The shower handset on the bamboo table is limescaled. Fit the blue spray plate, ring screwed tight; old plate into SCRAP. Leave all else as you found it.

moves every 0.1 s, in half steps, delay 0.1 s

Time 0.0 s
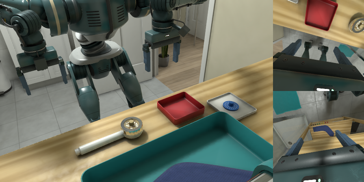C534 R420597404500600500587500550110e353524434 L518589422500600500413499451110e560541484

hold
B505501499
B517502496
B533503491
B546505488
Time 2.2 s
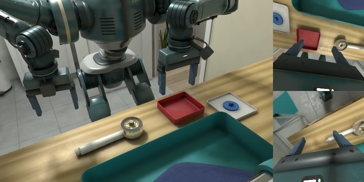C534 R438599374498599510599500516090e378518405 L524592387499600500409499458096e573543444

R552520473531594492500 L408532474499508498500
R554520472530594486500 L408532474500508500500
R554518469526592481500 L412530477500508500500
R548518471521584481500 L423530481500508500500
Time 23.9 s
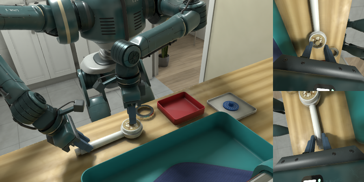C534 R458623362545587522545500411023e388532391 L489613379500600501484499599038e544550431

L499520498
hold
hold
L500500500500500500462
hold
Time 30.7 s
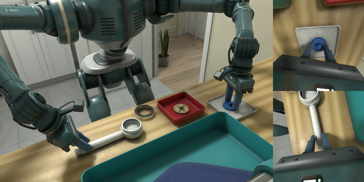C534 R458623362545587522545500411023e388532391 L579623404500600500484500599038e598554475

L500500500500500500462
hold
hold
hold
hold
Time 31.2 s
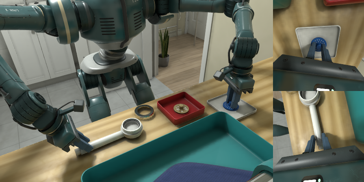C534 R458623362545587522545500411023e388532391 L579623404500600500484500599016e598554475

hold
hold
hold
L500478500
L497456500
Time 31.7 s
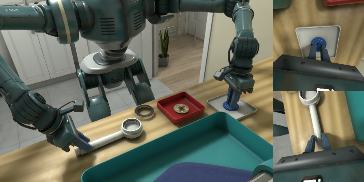C534 R458623362545587522545500411023e388532391 L579623404500600500484500599014e598554475

L491440494
L483436490
L469438480
L454446469
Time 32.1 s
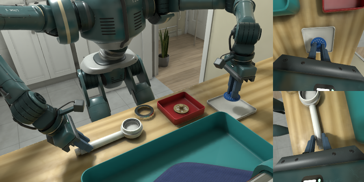C534 R458623362545587522545500411023e388532391 L576610402500600500484500599014e598550475

L434464456e469478446
L416480447e459482436
L409492444
L406498444
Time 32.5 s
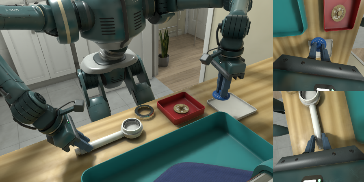C534 R458623362545587522545500411023e388532391 L561603393500600500484500599014e592545464

L404500448
L400500453
L399500461
L398500467
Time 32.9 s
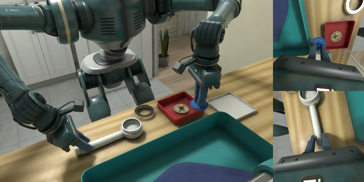C534 R458623362545587522545500411023e388532391 L542603383500600501484499599014e579545449

L395500476497500500500
L392500483
L392500493
L392500500
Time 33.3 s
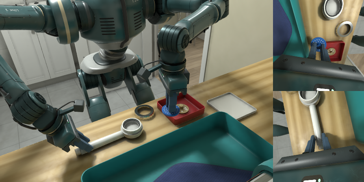C534 R458623362545587522545500411023e388532391 L516603378500600500484500599014e564545439

L395502504
L402504503
L419514503
L439522504
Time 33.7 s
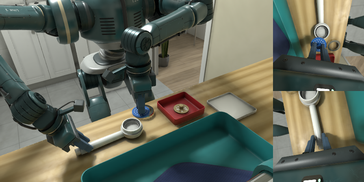C534 R458623362545587522545500411023e388532391 L494604378500600500485500599014e549545432

L467528502
L487528499
L499518498
hold
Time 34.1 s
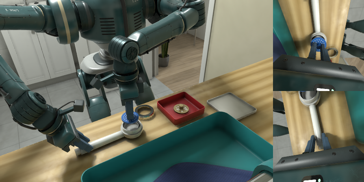C534 R458623362545587522545500411023e388532391 L488609379500600500484500599014e543548430

L501500502
hold
hold
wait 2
L502510499
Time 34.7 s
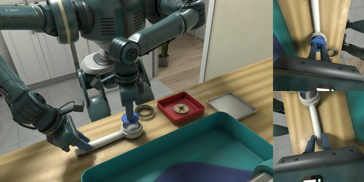C534 R458623362545587522545500411023e388532391 L488610379500600500484500599014e543549430

L504520499
L504524499
L503522500
L500522500
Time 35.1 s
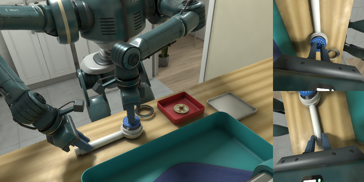C534 R458623362545587522545500411023e388532391 L489613379500600500484500599014e543550430

L500518500
L500510500
hold
hold
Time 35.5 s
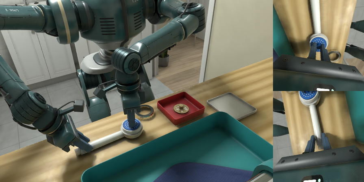C534 R458623362545587522545500411023e388532391 L489616379500600500484500599014e543552430

L500500500500500500518
hold
hold
hold
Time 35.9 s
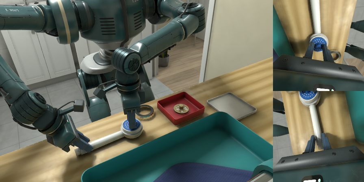C534 R458623362545587522545500411023e388532391 L489617379500600500484500599029e543552430

hold
hold
L500484500
L501468504500500500540
L511466522500500500540
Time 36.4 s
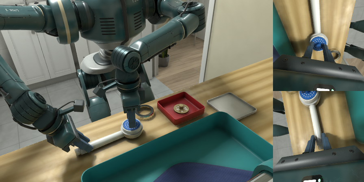C534 R458623362545587522545500411023e388532391 L489614379499600500484500599032e543552430

L520472542500500500540
L531484564500500500540
L536494578502500499540
L536506578503500500533
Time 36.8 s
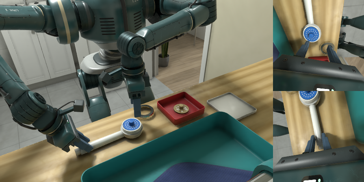C534 R458623362545587522545500411023e388532391 L494609390500600499485501599065e553547433

L529514565
L520520542
L509522520
L503516508
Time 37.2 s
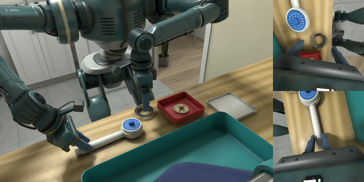C534 R458623362545587522545500411023e388532391 L499612401499600500484500599094e564547438

hold
hold
hold
hold
L501516502500500500496
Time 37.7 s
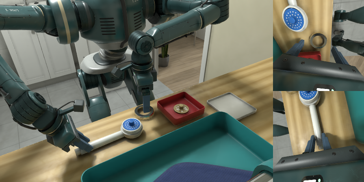C534 R458623362545587522545500411023e388532391 L499614402500600500484500599094e565548439

L503532500
L503542500
L503542500
L503536500e495514496
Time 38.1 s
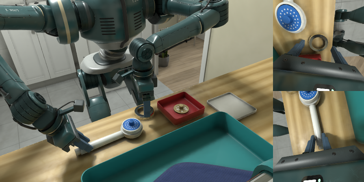C534 R458623362545587522545500411023e388532391 L500621402500600500484500599090e565551438

L500526500e496504498
L500516500e496502498
Le500504500
hold
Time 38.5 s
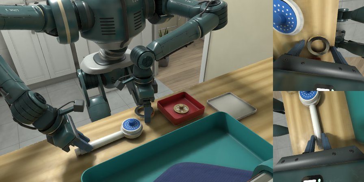C534 R458623362545587522545500411023e388532391 L500626402499600500484500599090e564553438

L500500500500500500460
L500500500500500500460
L500500500500500500460
L498500501500500500460
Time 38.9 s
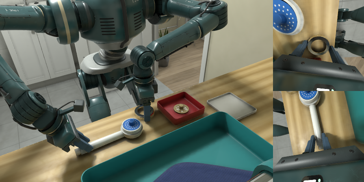C534 R458623362545587522545500411023e388532391 L500625402499600500484500599071e564553438

L498500501500500500490
L500500500500500500490
L500500500500500500490
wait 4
L500478500
L499452496
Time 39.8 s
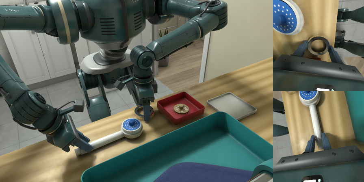C534 R458623362545587522545500411023e388532391 L500625402499600500484500599070e564553438

L493432483
L484428467
L471444442
L463468421499500498500
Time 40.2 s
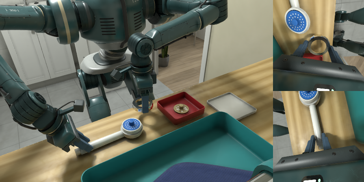C534 R458623362545587522545500411023e388532391 L499615400499600500484500599070e562547437

L462492419
L466508428
L478520452
L490526475
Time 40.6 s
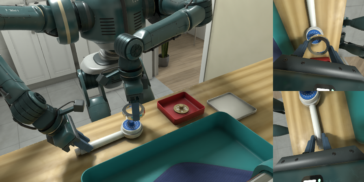C534 R458623362545587522545500411023e388532391 L491609382500600501484499599070e547547432

L496518491
hold
hold
hold
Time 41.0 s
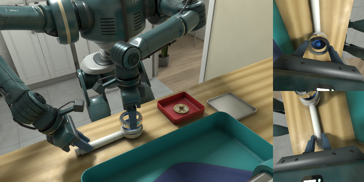C534 R458623362545587522545500411023e388532391 L489613379500600500484500599070e544550431

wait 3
L502512499
L502524499500502500500
L500528500500512500500
L500524500500524500500
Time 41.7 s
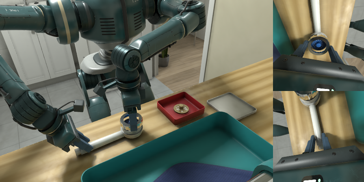C534 R458623362545587522545500411023e388532391 L489615379500600500485500599070e544551430

L499516498500534500500
L502508499502542499500
L502504499500542500500
L500504500500538500500
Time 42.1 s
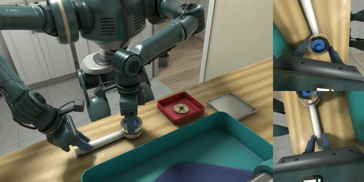C534 R458623362545587522545500411023e388532391 L489618379500600500508500600070e543553430

L500504500500522500500
L500504500500508500500
hold
hold
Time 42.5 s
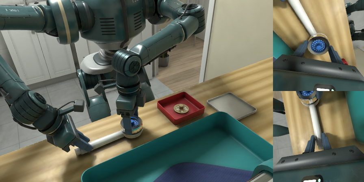C534 R458623362545587522545500411023e388532391 L489618379500600500525500597070e543553430

L500504500500550500500
L500504500502598499500
L500504500502618499500
L501504502502620499500
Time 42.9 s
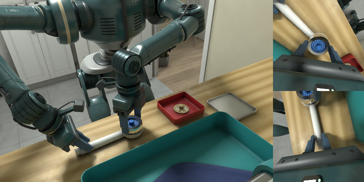C534 R458623362545587522545500411023e388532391 L489618379500600500557500582070e543553430

L501504502502620499500
L501504502502618499500
L503504500502618499500
L504504502502620499500
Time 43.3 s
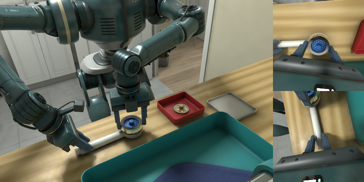C534 R458623362545587523545500411023e388532391 L489618378499600499600501508070e543554430

L504504502503620498500
L504502502502620496500
L504502502500620497500
L506502501500620497500
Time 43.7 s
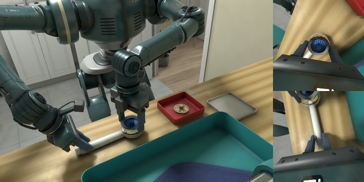C534 R458623362545586523545500411023e388532391 L489618379499600500577501436070e543555430

L504502499500618497500
L504502499500618497500
L504502499500620497500
L504502499500620497500
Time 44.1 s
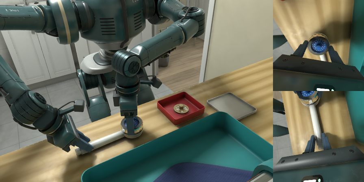C534 R458623362545586522545500410023e388532391 L488618379499600500499500400070e544556430

L504502499500618497500
L504502499500610497500
L503502498500570497500
L503502498500526497514
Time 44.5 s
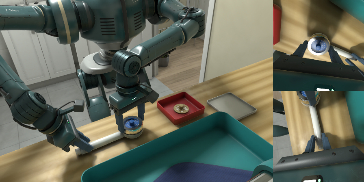C534 R458623362545586522544500410023e388532391 L489619379499600500417499445070e544556430

hold
hold
hold
L500498500500492500500
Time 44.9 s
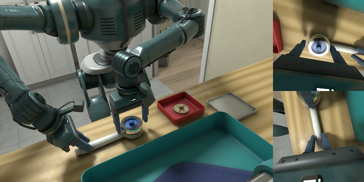C534 R458623361545587522545500410023e388532391 L489619379500600500411500455084e543556430

L500498500500452500500
L500500500498408501500
L500500500498388501500
L500500500500386500500
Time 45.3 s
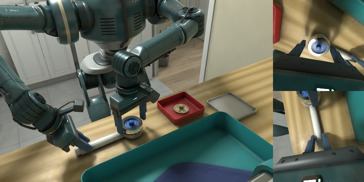C534 R458623362545587522545500410023e388532391 L489619379500600500432500427084e544556430

L500500500500384500500
L500500500497384500500
L500500500497384500500
L500500500500384500500
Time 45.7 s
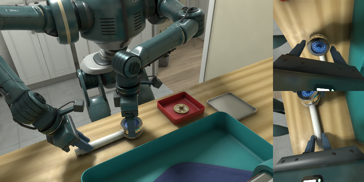C534 R458623362545587522545500410023e388532391 L489619379500600500500500400084e544556430

L500500500500384500500
L500498500498384501500
L500498500497386500500
L500500500500386500500
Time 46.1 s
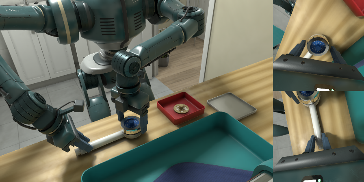C534 R458623362545587522545500410023e388532391 L489619379500600500583500444084e544555430

L498500501500384500500
L500500500498384501500
L500500500497384500500
L500500500500384500500
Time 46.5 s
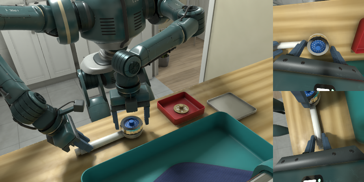C534 R458623362545587522545500410023e388532391 L489618379500600500597500526084e544555430

L498500501500384500500
L500500500500384500500
L500500500499386498500
L502500499499392498460
